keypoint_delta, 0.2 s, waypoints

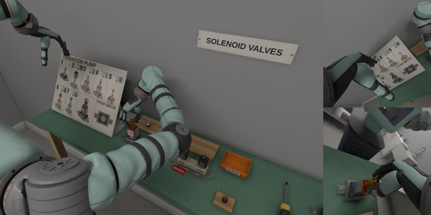R -117 512 616, 0 100 0, -92 0 -40, 28, tips 13 19 105, 20 59 106, 5 60 105. L -355 248 634, 0 100 0, -34 0 -94, 81, tips 13 10 103, 18 -89 104, 3 -90 105. Base. Camera 617, 1 58 81, 100 -1 0

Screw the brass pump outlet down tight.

R500500499505501501497501498t500499500i500500500m500500500 L501500499500499500500499500 B500500500
